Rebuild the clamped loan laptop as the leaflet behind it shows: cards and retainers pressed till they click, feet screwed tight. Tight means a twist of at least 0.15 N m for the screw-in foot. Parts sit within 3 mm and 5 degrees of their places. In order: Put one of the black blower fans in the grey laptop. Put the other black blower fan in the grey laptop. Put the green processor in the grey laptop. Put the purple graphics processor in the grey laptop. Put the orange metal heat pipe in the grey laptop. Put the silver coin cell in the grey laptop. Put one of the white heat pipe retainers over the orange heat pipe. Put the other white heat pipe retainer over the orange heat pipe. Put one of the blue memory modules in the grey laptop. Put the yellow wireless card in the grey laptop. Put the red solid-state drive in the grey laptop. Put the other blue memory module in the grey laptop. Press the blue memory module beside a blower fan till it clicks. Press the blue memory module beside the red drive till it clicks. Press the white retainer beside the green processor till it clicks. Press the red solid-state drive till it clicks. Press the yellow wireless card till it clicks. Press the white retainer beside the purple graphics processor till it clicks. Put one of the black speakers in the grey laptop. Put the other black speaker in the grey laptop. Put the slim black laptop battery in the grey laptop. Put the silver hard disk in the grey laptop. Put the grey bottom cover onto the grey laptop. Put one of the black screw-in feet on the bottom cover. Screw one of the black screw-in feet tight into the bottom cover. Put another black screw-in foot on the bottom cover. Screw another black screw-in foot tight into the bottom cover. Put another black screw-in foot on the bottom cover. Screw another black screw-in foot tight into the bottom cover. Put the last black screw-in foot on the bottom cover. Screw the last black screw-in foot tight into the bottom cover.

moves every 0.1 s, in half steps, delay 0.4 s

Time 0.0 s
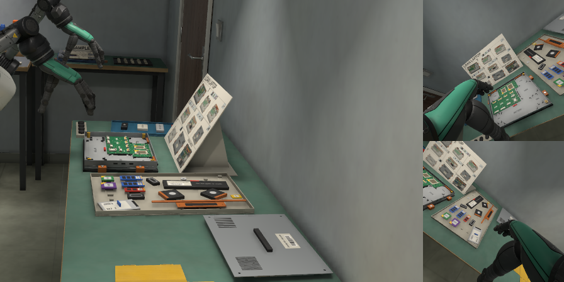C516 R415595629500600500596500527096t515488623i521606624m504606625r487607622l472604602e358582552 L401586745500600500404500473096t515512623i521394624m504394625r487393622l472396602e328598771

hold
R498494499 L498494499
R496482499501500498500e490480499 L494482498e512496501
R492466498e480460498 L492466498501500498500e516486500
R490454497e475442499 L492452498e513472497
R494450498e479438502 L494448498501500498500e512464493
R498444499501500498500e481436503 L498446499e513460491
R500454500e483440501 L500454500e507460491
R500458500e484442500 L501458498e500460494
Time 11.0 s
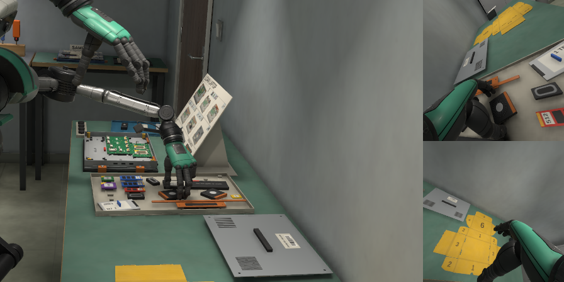C516 R458554522501600500600500493096t515488623i521606624m504606625r487607622l472604602e367528474 L487660669500600498448502586074t515497624i523409626m506409625r490460566l479461560e395595700

hold
hold
Lt500499501
hold
hold
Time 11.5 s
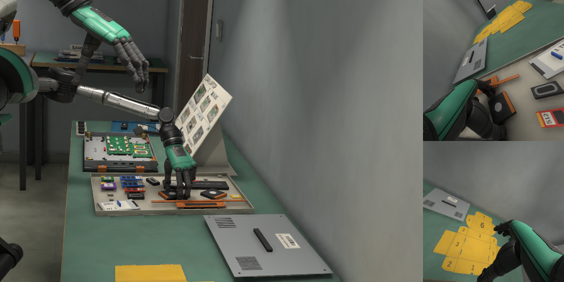C516 R458554521501600500600499493096t515488623i521606624m504606625r487607622l472604602e367528474 L487661669501600499448501586074t515498624i523409626m506409625r490460566l479461560e396595700

L499502502
L499500502t500498500i500502500m500503500
Lt500497500i500504500m500505500
Lm500505500
L501500498501502498500t500497500i500504500m500505500
Lt500497500i500504500m500505500
Lt500497500i500504500m500505500
Lt500496500i500504500m500505500
Li500504500m500505500
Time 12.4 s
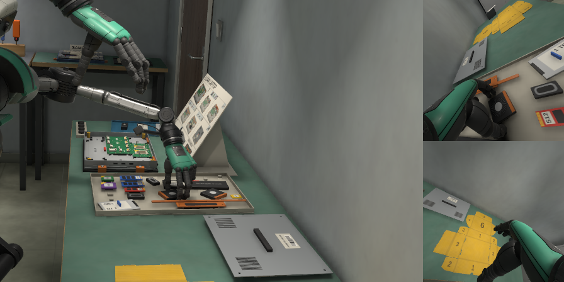C516 R458554522501600500600499493096t515488623i521606624m504606625r487607622l472604602e367528474 L486660669500600499448501586069t515497625i523412626m506413625r490460566l479461560e396595700

Lt500496500i500505500m500505500
Lt500496500i500505500m500505500
Lt500501500i500505500m501500500
Lt500501500i500505500
Lt500496500i500502500m500502500
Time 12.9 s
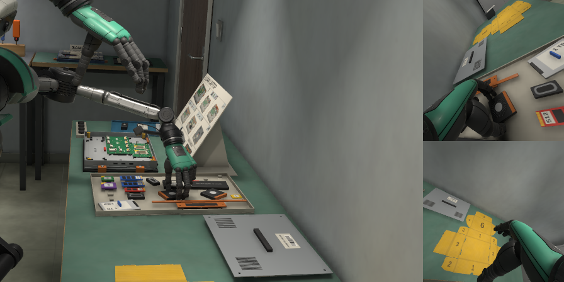C516 R458554522501600500600499493096t515488623i521606624m504606625r487607622l472604602e367528474 L487660669501600499449501586060t515494625i523418626m506421625r490460566l479461560e396595700

Lt501486499i500504499m499507498r500500498l500500498
Lt501477498i499508498m499510497r500500497
Lt501476498i499510498m500510497l501500497
Lt501476497i499512498m500512497r500500497
Lr500500497l501499498
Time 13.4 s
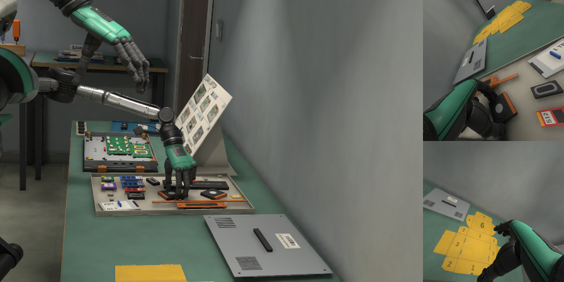C516 R458554522501600500600499493096t515488623i521606624m504606625r487607622l472604602e367528474 L487660669501600499449501586057t515495625i523424626m507422625r490460566l479461560e396595700

Ll500500498
Lr500500497l500500498
hold
Lr500500497l500499498
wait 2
Lr499499499l500499498
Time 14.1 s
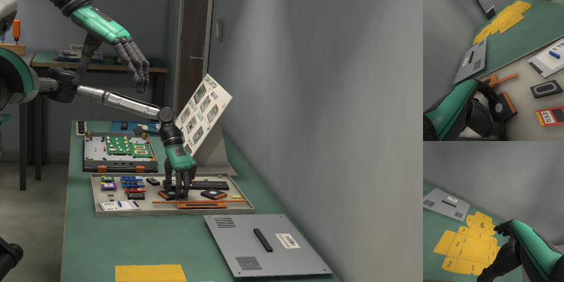C516 R458554522501600500600499493096t515488623i521606624m504606625r487607622l472604602e367528474 L487660669501600499449501586053t515492624i523424625m506424625r491460560l479460555e396595700

L500494500
L500486500
L499476502r500499499
L499468502500498500500
L497458503500492500500
L494452513500486500500r500498499
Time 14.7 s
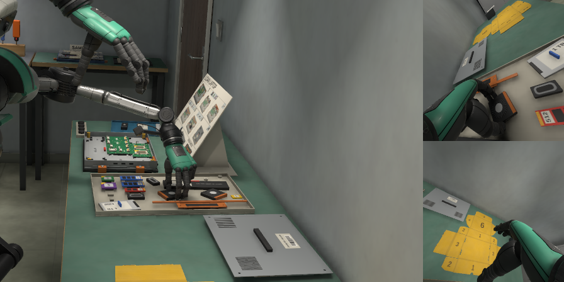C516 R458554522501600500600499493096t515488623i521606624m504606625r487607622l472604602e367528474 L487660669501600499449501586053t515492624i523424625m506424625r490459557l478459552e396595700

L485454539500474500500
L475462568500460500500
L465476596498444499500
L458490613500432500500e421450513
L454498618499424502500e422452505
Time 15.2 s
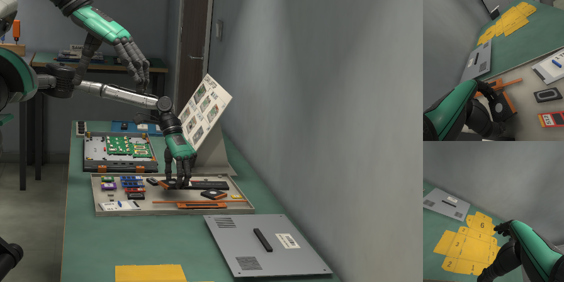C516 R458554522500600500600500493096t515488623i521606624m504606625r487607622l472604602e367528474 L486652669501600499446501584053t515492624i523424625m506424625r490458556l478459551e393592702

L454500618500420500500e432456499
L457498617500416500500e445454495
L458500613500416500500e458460492
L459500609502416501500e471464492
L459498607502416501500
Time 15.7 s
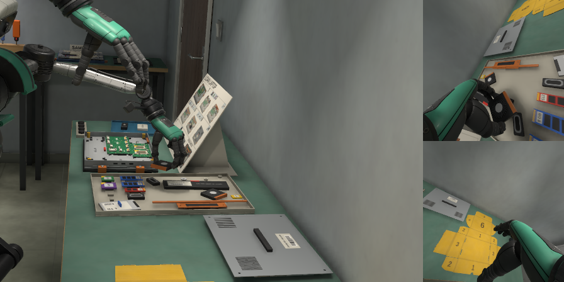C516 R458554522500600500600500493096t515488623i521606624m504606625r487607622l472604602e367528474 L477646695501600499410502543053t515492624i523424625m506424625r490457556l478459551e374579705

L461498608502414501500
L461500609502414501500
L460500613502414501500
L459500615501414502500
L457500617501414502500
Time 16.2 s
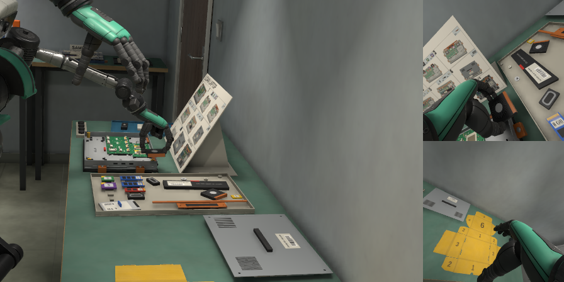C516 R458554522501600500600499493096t515488623i521606624m504606625r487607622l472604602e367528474 L466646725502600501406502467053t515492624i523424625m506424625r490457556l478459551e364569704

L456500619502416501500
L458500619502424501500
L460502613501432502500
L464504598501444502500
L469508581501456502500
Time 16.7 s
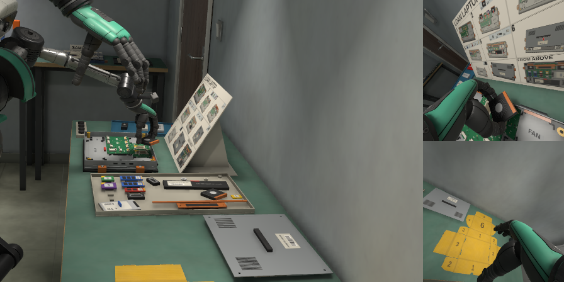C516 R458554522501600500600499493096t515488623i521606624m504606625r487607622l472604602e367528474 L455645756501600502457502410053t515492624i523424625m506424625r490457556l478459551e368570704

L476514556499472502500
L484520533499486502500
L494516515
L499512504502498501500
hold
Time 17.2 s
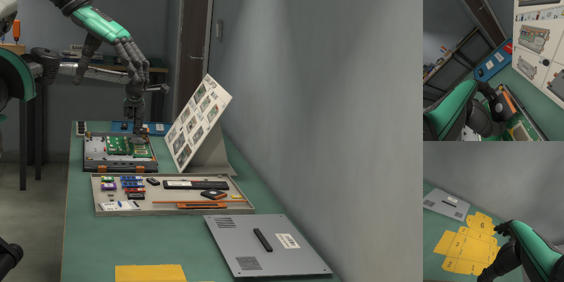C516 R458554522501600500600499493096t515488623i521606624m504606625r487607622l472604602e367528474 L446645782500600503509503400053t515492624i523424625m506424625r490457556l478459551e382585705

hold
L500500500
hold
hold
hold
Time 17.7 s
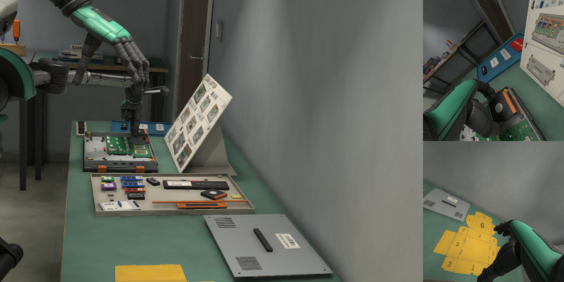C516 R458554522501600500600499493096t515488623i521606624m504606625r487607622l472604602e367528474 L443649789499600503519503402053t515492624i523424625m506424625r490457556l478459551e388589703

L500508500
L498514499499502498500
L499518498499504498500
L500516500499504498500
L500514500
L500508500t500482498i499509499m500509498
Lt500494500i500503500m500503500
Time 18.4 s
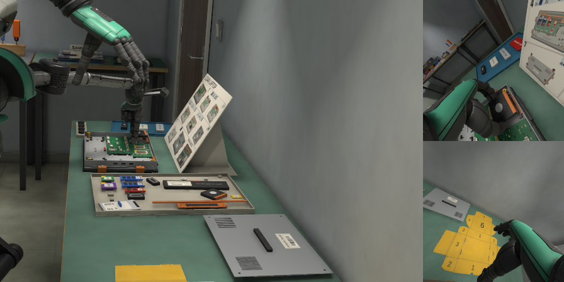C516 R458554522501600500600499493096t515488623i521606624m504606625r487607622l472604602e367528474 L443651789499600502519502402053t515492624i523424625m506424625r490457556l478459551e388590703

L500500500t500501500i500499500m500499500
Lt500501500i500499500m500499500
Lt500501500i500498500m500498500
Lt500502500i500498500m500498500
Lt500504500i500496500m500496500
